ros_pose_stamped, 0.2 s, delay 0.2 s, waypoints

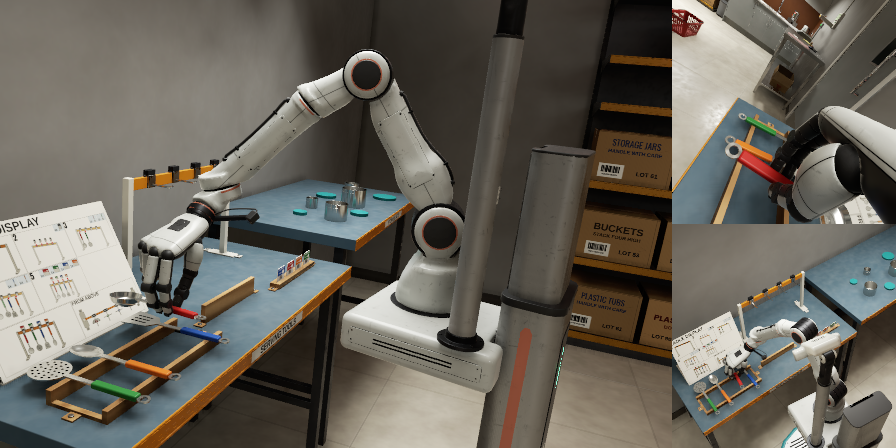R 506 344 126, -2 16 -99, 1 99 16, 11, tips 22 49 176, 34 81 177, 11 82 178, -14 58 82, -30 58 74. Base. Camera -292 1181 595, 44 -87 -23, -87 -47 10
pose: {position: {x: 0.5057, y: 0.3440, z: 0.1262}, orientation: {x: -0.005, y: -0.997, z: -0.082, w: 0.009}}
gripper: {position: 0.0114}
thumb: {thumb_x: 0.0216, thumb_y: 0.0489, thumb_z: 0.1760}
index: {index_x: 0.0341, index_y: 0.0815, index_z: 0.1774}
middle: {middle_x: 0.0105, middle_y: 0.0817, middle_z: 0.1778}
ring: {ring_x: -0.0138, ring_y: 0.0581, ring_z: 0.0821}
little: {little_x: -0.0304, little_y: 0.0581, little_z: 0.0743}
base: {forward: 0.0000, left: 0.0000, turn_left: 0.000}

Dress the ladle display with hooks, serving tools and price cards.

pose: {position: {x: 0.5284, y: 0.3113, z: 0.1850}, orientation: {x: -0.164, y: -0.957, z: -0.238, w: 0.022}}
gripper: {position: 0.0003}
thumb: {thumb_x: 0.0263, thumb_y: 0.0872, thumb_z: 0.1593}
index: {index_x: 0.0306, index_y: 0.0637, index_z: 0.1697}
middle: {middle_x: 0.0070, middle_y: 0.0626, middle_z: 0.1677}
ring: {ring_x: -0.0149, ring_y: 0.0604, ring_z: 0.0800}
little: {little_x: -0.0302, little_y: 0.0586, little_z: 0.0732}
base: {forward: 0.0002, left: -0.0001, turn_left: 0.000}
